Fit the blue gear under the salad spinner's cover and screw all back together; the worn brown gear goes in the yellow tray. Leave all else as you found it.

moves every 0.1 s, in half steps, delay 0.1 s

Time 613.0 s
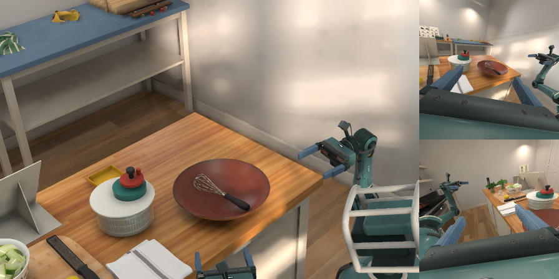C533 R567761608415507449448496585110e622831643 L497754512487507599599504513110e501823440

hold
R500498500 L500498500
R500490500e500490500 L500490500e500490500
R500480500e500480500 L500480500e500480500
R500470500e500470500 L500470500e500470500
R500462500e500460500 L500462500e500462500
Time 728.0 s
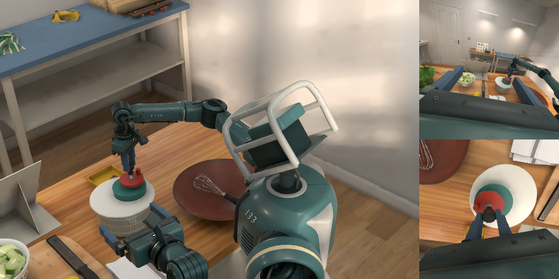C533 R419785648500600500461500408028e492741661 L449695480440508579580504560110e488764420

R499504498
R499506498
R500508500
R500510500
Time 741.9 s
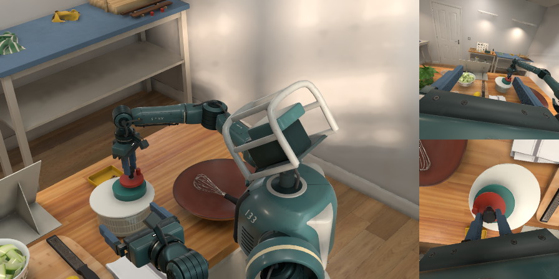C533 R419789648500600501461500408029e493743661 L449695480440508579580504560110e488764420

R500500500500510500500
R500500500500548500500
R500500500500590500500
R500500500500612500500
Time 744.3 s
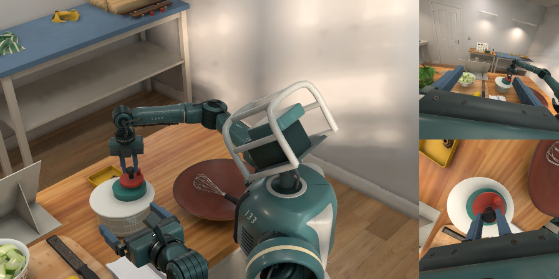C533 R419789648500600500600500496028e493742661 L449695480440508579580504560110e488764420

R498500501501608502500
R498500501500572500500
R500500500500532500510
R500500500501510502509
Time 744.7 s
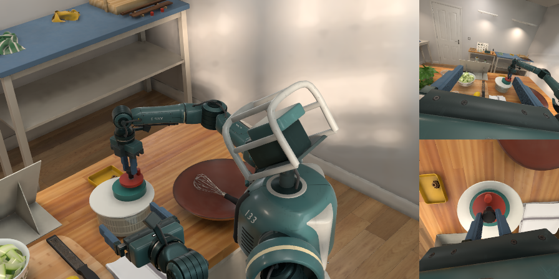C533 R419789648500600500578500438030e492742661 L449695480440507579580504560110e488764420

R500500500501504502500
hold
hold
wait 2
R500500500500456500500
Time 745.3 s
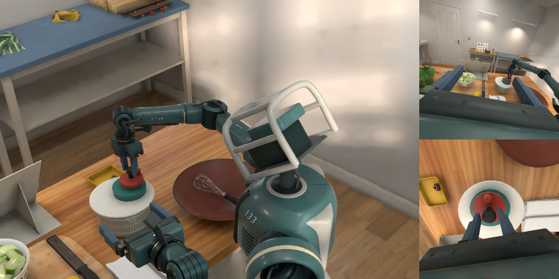C533 R419789648500600500577501436037e493742661 L449695480440508579580504560110e488764420

R500500500500412500500e497494500
R500500500499392498500
R500500500500392500500
R500500500502390499500
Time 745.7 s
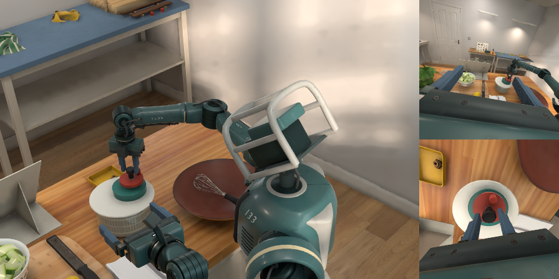C533 R419789648500600500598500479037e493742661 L449695480440507579580504560110e489764420

R500500500502390499500
R499500498500390500500
R500500500500390500500
R501500502500390500500
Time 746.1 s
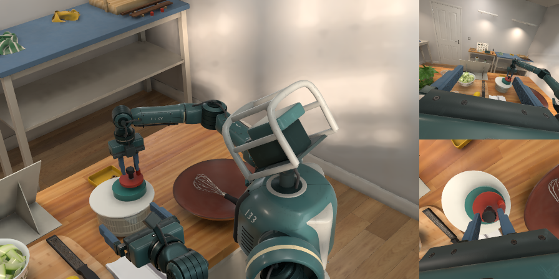C533 R419789648500600500584500555037e492742661 L449695480440508579580504560110e489764420

R500500500502390499500e499494498
R500500500502390499500
R500498500500390500500
R501500502500390500500
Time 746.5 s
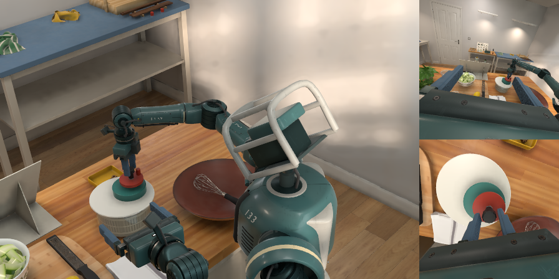C533 R419789648500600500520500598037e492742661 L449695480440508579580504560110e489764420

R501500502500390500500
R500502500502390499500
R500500500502390499500
R499500498500390500500
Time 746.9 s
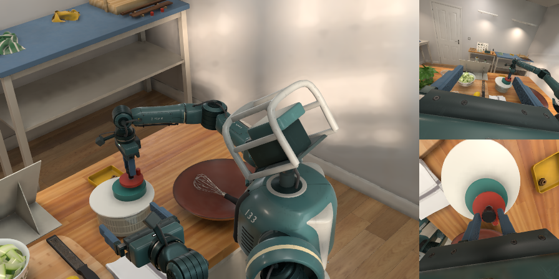C533 R419789648500600500444500583037e492743661 L449695480440508579580504560110e489764420

R500500500499390498500
R500500500502390499500e503494500
R500500500502390499500
R500500500500390500500
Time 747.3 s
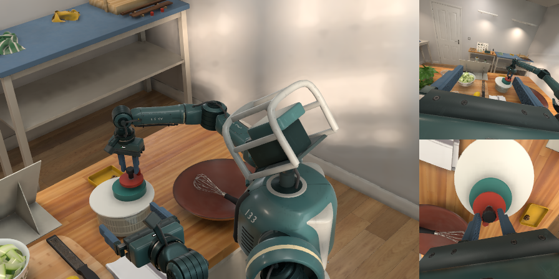C533 R419789648500600500402500519037e492743661 L449695480440508579580504560110e489764420

R500500500499390498500
R500500500502390499500
R500500500502398499463
R500500500500432500500
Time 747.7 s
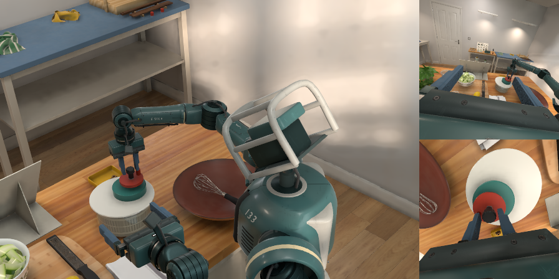C533 R419789648500600500417500444037e492743661 L449695480440508579580504560110e489764420

R500500500500470500500
R500506500500494500500
R500512500500510500500
R500512500500550500500
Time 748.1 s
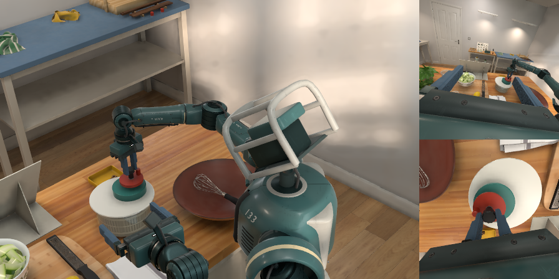C533 R419789648500600501438500421028e492743661 L449695480440507579580504560110e489764420

R500512500500590500500
R500512500497614500500e500498500
R500512500498618501500e504496502
R500512500498618501500
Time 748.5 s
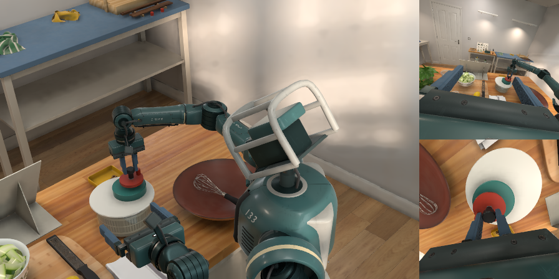C533 R419789648500600501407500463028e492743661 L449695480440507579580504560110e489764420

R500512500498618501500
R500512500498620501500
R500512500498620501500
R500512500498618501500
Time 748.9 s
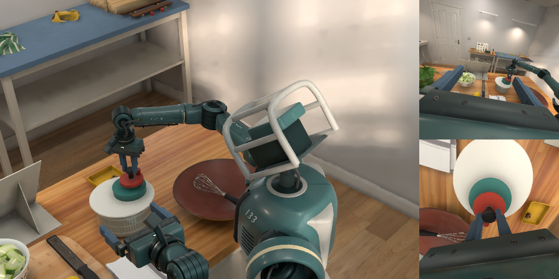C533 R419789648500600501410500544028e492743661 L449695480440507579580504560110e489764420

R500512500498618501500
R500512500500618500500e500498500
R500512500500620500500e507496502
R500512500498618501500
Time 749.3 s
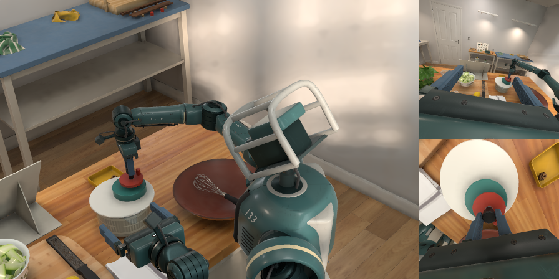C533 R419789648500600500472500596028e492743661 L449695480440507579580504560110e489764420

R500512500498618501500
R502512499500618500500
R502512499499618498500
R502512499497620500500
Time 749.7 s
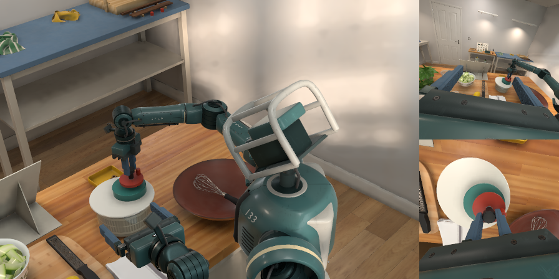C533 R419789648500600500552500585028e493742661 L449695480440507579580504560110e489764420

R502512499498614501500
R500512500497588500500
R500512500497560500500
R500512500500544500500e500494500
